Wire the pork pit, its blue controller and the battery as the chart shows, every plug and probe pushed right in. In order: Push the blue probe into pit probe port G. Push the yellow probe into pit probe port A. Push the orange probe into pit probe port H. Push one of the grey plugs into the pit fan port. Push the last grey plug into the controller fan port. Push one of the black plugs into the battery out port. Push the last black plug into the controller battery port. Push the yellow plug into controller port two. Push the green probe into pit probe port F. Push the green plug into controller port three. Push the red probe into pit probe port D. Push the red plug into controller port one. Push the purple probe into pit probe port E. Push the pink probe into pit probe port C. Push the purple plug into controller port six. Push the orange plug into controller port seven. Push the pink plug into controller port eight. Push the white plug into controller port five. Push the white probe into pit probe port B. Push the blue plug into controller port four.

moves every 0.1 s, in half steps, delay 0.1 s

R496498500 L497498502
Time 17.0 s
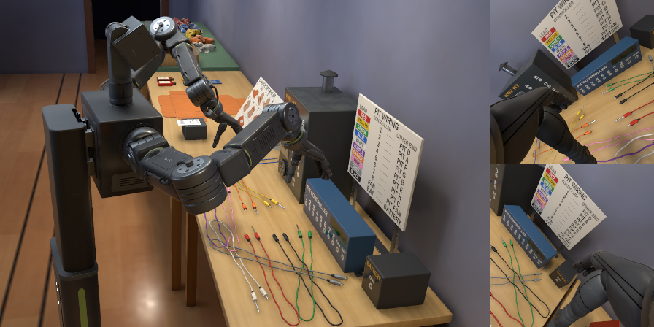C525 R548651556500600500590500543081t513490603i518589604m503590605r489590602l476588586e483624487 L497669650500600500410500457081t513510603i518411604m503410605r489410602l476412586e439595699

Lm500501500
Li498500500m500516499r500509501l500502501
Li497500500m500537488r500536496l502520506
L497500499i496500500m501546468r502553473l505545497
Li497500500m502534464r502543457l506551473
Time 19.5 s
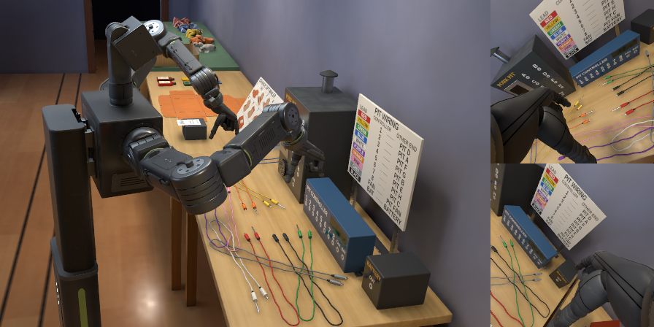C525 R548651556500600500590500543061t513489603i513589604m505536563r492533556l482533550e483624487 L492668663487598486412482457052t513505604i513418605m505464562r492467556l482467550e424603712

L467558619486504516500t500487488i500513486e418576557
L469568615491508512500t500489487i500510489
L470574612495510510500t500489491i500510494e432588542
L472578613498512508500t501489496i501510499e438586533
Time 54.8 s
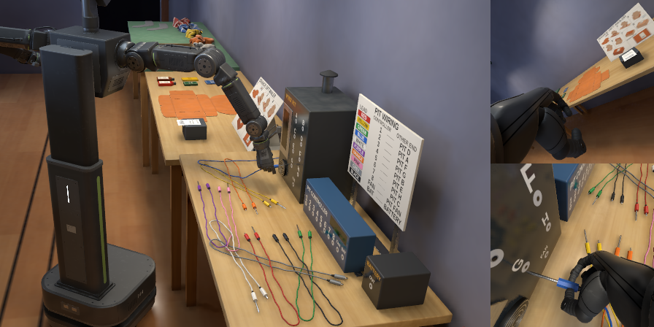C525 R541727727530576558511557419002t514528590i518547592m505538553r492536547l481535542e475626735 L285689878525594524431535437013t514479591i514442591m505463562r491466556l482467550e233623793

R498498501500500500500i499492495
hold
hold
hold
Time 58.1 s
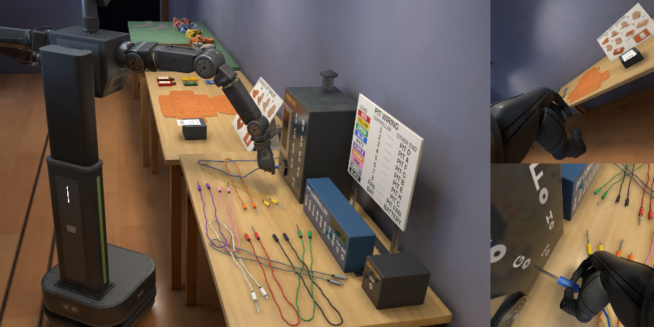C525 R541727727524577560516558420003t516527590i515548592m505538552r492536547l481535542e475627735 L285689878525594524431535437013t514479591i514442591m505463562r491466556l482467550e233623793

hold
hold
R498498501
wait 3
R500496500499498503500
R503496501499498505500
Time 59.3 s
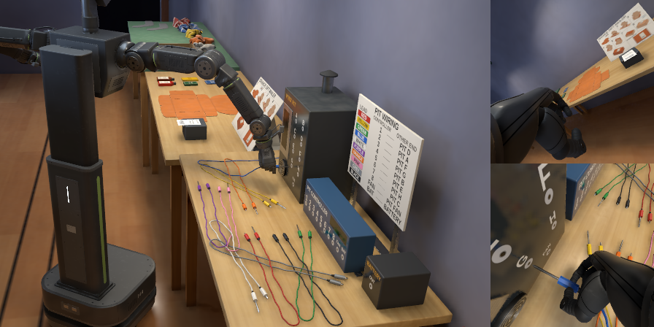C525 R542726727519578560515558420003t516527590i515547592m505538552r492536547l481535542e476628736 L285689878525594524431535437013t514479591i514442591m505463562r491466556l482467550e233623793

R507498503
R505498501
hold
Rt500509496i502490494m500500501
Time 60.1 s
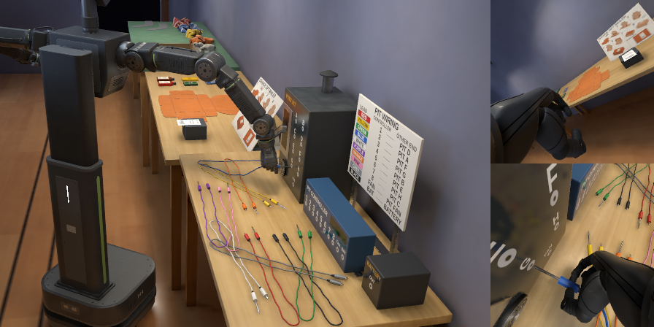C525 R543726728518579559514557419002t515528590i516547591m505538553r492536547l481535542e476630736 L285689878525594524431535437013t514479591i514442591m505463562r491466556l482467550e233623793

R498498501t502516492i503484490
R494498501
R490500499
R487500498t501512495i502488493m500500499
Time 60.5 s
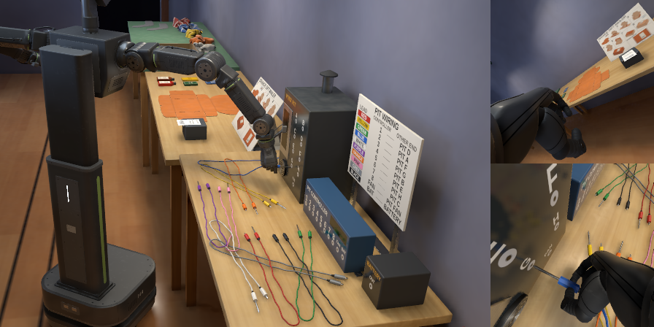C525 R542726728518579559514557419002t515528590i516547592m505538553r492536547l481535542e476629736 L285689878525594524431535437013t514479591i514442591m505463562r491466556l482467550e233623793

R486498497t501507497i502492495
Ri501492495
hold
hold
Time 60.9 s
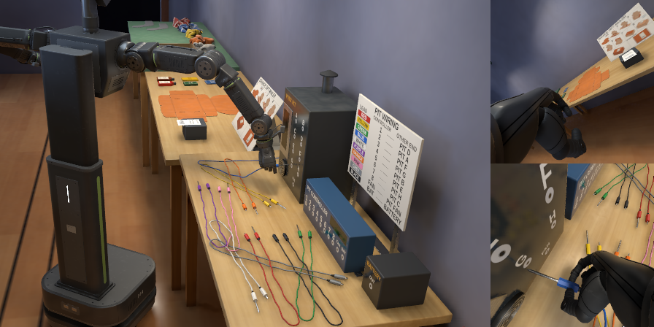C525 R541726727518579559514557419003t514527590i516547592m505538552r492536547l481535542e476627736 L285689878525594524431535437013t514479591i514442591m505463562r491466556l482467550e233623793

hold
R501500502501502497500
R504500502501502495500
R505502501502504492500
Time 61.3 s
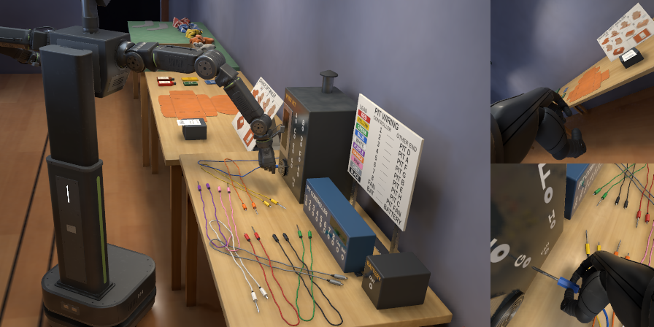C525 R541726727519578559514557419003t515527590i515547592m505538552r492536547l481535542e476627736 L285689878525594524431535437013t514479591i514442591m505463562r491466556l482467550e233623793

R507502500503504489500
R508502502
R508500502501502495500
R508498502501502497500
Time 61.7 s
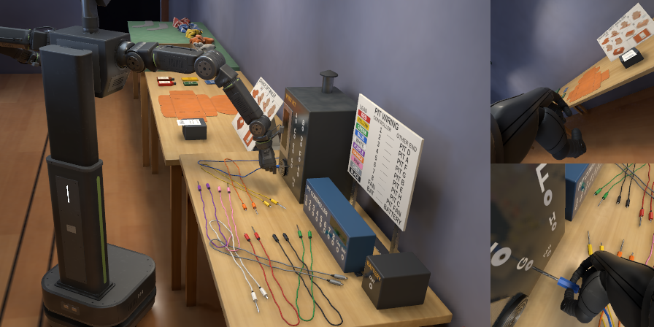C525 R542727727524577560516558420003t515527590i515547592m505538552r492536547l481535542e475628735 L285689878525594524431535437013t514479591i514442591m505463562r491466556l482467550e233623793

R507498503
Rt502509496
Rt502511495i502490494m500500501
Rt502512494i502489493
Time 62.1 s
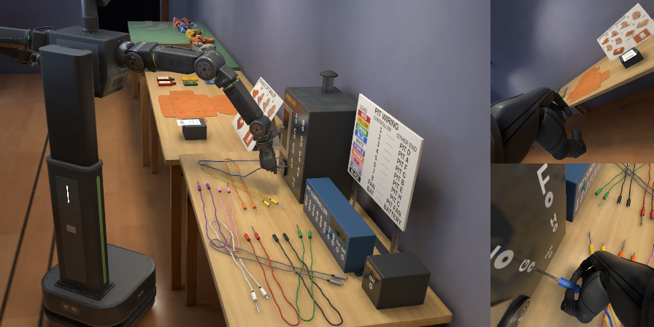C525 R543727728525576560515558420003t514527590i515547591m505538552r492536547l481535542e476628736 L285689878525594524431535437013t514479591i514442591m505463562r491466556l482467550e233623793

Rt502514493i502487492
Rt503515493i502486491
Rt503517492i502485490
R501498502
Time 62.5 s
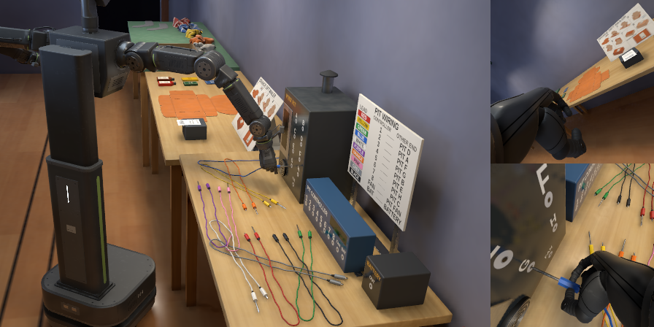C525 R543727728525576560515558420002t514528590i516547591m505538553r492536547l481535542e476628736 L285689878525594524431535437013t514479591i514442591m505463562r491466556l482467550e233623793

R497500499
R493500500
R489500497
R487498498t502512494i502489493m500500499
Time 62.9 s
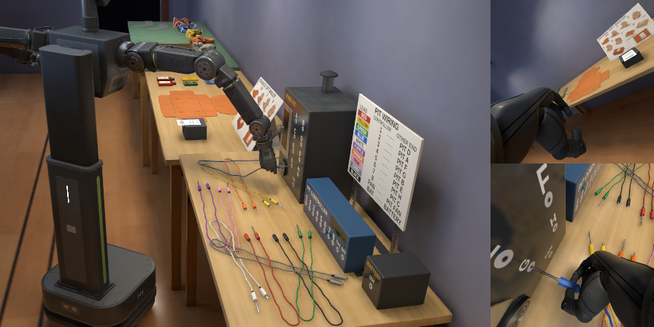C525 R542727728525576560515558420002t514528590i516547591m505538553r492536547l481535542e475628735 L285689878525594524431535437013t514479591i514442591m505463562r491466556l482467550e233623793

Rt502507497i502493496
hold
Ri500492496
hold
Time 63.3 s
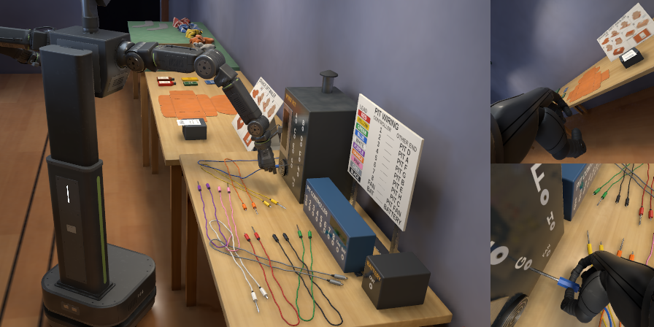C525 R541727727525576560516558420002t515527590i517547592m505538552r492536547l481535542e475627735 L285689878525594524431535437013t514479591i514442591m505463562r491466556l482467550e233623793

hold
hold
hold
R500498500499498503500
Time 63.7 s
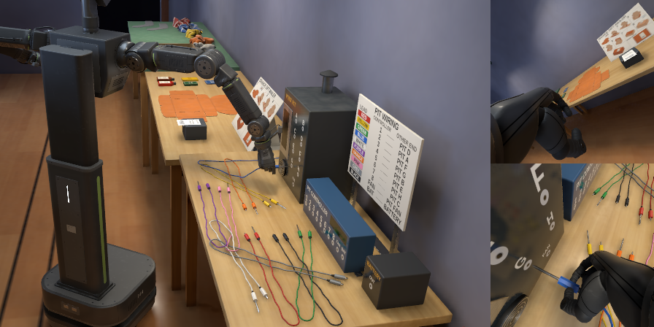C525 R541727727525576560515558420003t515527590i516547592m505538552r492536547l481535542e475627735 L285689878525594524431535437013t514479591i514442591m505463562r491466556l482467550e233623793

R501496502500498507500
R504494502497496511500
R504494502497496514500
R505494501
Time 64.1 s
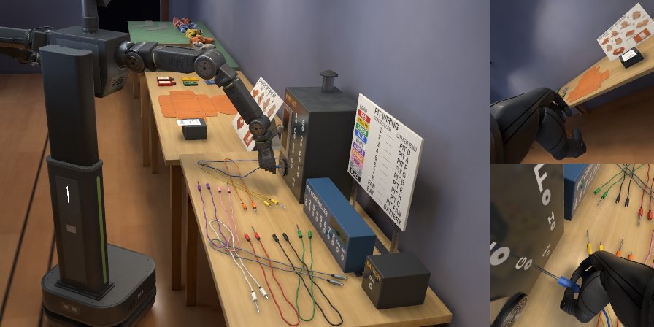C525 R542726727521578560514558420003t515527590i516547592m505538552r492536547l481535542e476628736 L285689878525594524431535437013t514479591i514442591m505463562r491466556l482467550e233623793

R507496500
R507498500499500503500
R505498501
R504498502
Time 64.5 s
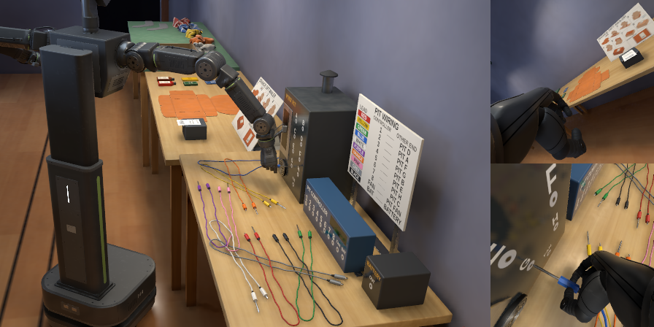C525 R543726727517579559513558419003t515527590i516547592m505538552r492536547l481535542e476629736 L285689878525594524431535437013t514479591i514442591m505463562r491466556l482467550e233623793

Rt501508496m500500501
Rt501510495i502490494
Rt502512495i503488493
Rt502513494i503487492
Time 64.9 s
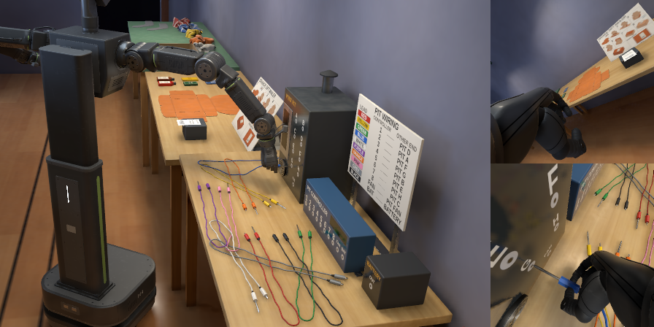C525 R543726728517579559513558419002t515528590i515547591m505538553r492536547l481535542e476630736 L285689878525594524431535437013t514479591i514442591m505463562r491466556l482467550e233623793

Rt502515493i503486491
R498500501t503516492i504484490
R496500500
R490500499
R487498498t502514493i503486491
R487498498t501509496i502491495m500500499
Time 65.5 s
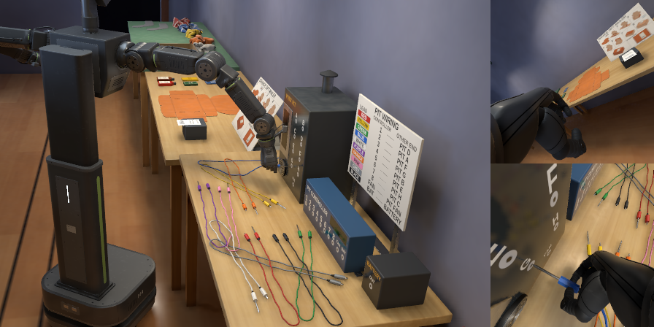C525 R542726727517579559513557419002t516528590i515547592m505538553r492536547l481535542e476628736 L285689878525594524431535437013t514479591i514442591m505463562r491466556l482467550e233623793

Rt501507497i502493496
hold
Ri500492495
hold
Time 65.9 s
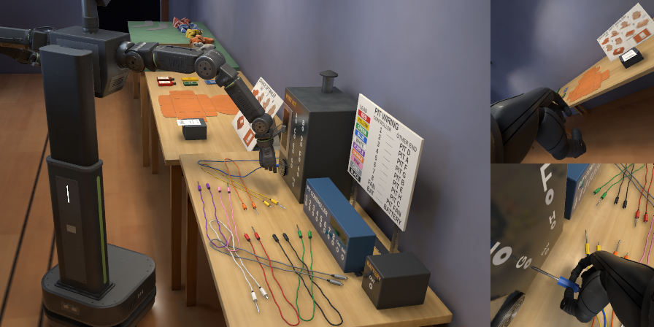C525 R541726727517579559513558419003t515527590i517547592m505538552r492536547l481535542e476628736 L285689878525594524431535437013t514479591i514442591m505463562r491466556l482467550e233623793

hold
hold
hold
R500500500501498497500
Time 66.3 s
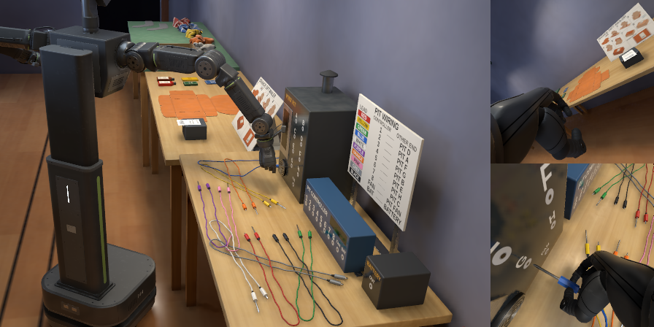C525 R541726727517579559513558419003t516527590i516547592m505538552r492536547l481535542e476628736 L285689878525594524431535437013t514479591i514442591m505463562r491466556l482467550e233623793

R500500500500498493500
R503502501503496489500
R505502501503496489500
R508500502502496492500
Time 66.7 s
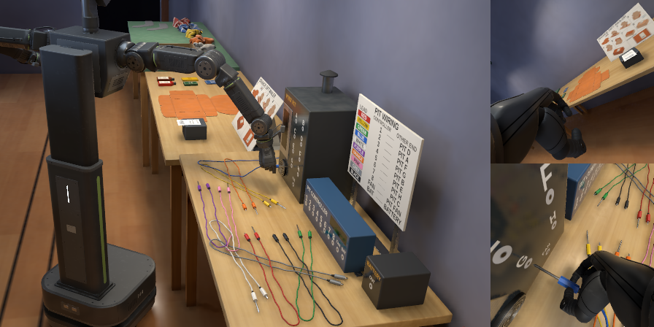C525 R541726727519578560516558420003t516527590i516547592m505538552r492536547l481535542e475628735 L285689878525594524431535437013t514479591i514442591m505463562r491466556l482467550e233623793

R508500502
hold
R505498501
hold
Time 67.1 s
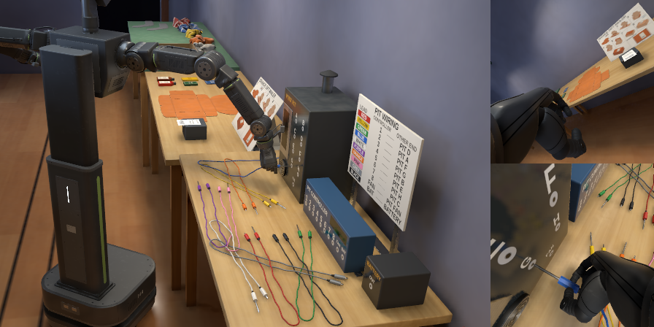C525 R543726728521577561519558420003t516527590i516547592m505538552r492536547l481535542e476629735 L285689878525594524431535437013t514479591i514442591m505463562r491466556l482467550e233623793

hold
hold
hold
R501500502501500497500
R504502502501502495500
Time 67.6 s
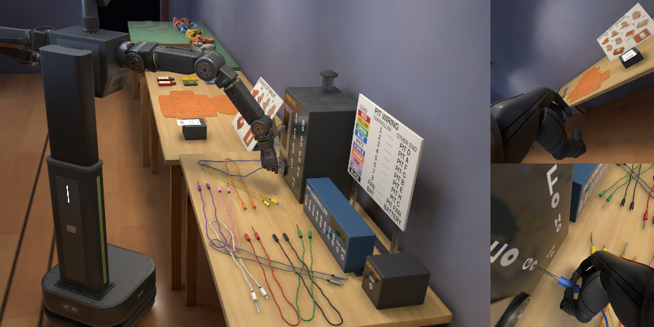C525 R543726728521577561519558420003t515527590i516547592m505538552r492536547l481535542e476629736 L285689878525594524431535437013t514479591i514442591m505463562r491466556l482467550e233623793

R509502504502502492500
R512502504502502492500
R515500505502504492500
R515500505503506489500
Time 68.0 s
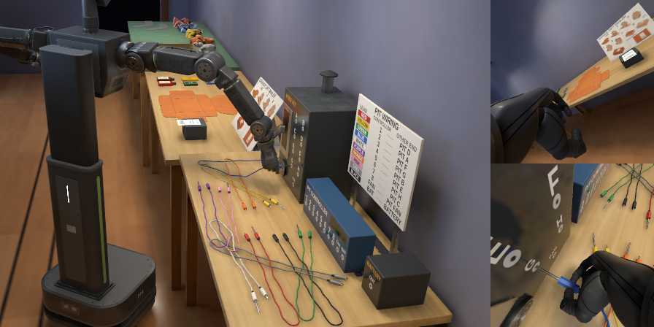C525 R545727728524575561520558421003t515527590i516547592m505538552r492536547l481535542e476630736 L285689878525594524431535437013t514479591i514442591m505463562r491466556l482467550e233623793

R512500504503508489500
R509500504503508489500
R504500502502506492500
hold
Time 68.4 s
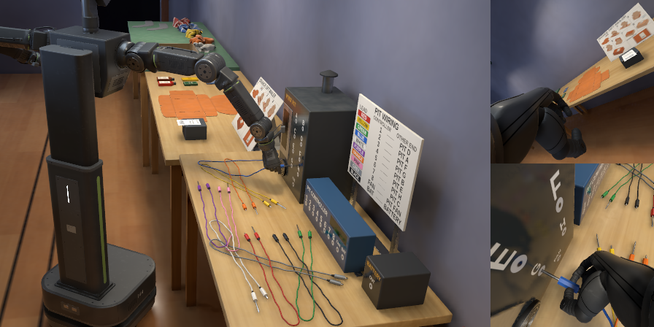C525 R547727729531573561520558421003t515527590i516547592m505538552r492536547l481535542e476630735 L285689878525594524431535437013t514479591i514442591m505463562r491466556l482467550e233623793

Rt500509496i502490494m500500501
Rt500508497i501492495
hold
hold
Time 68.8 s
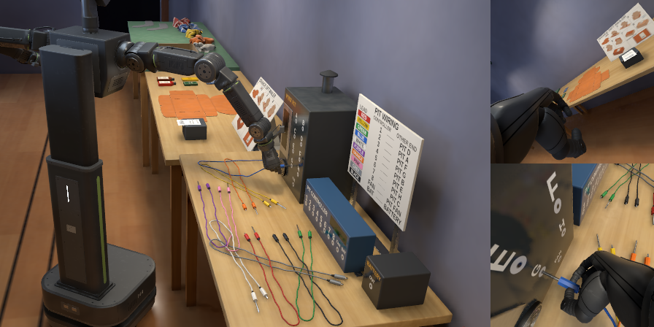C525 R547727729533572561521558421003t515527590i515547592m505538553r492536547l481535542e476630735 L285689878525594524431535437013t514479591i514442591m505463562r491466556l482467550e233623793

R502498499492500498500
R504498500476500496500
R507498503479500496500
R507500503500500500500t501509496i502490494
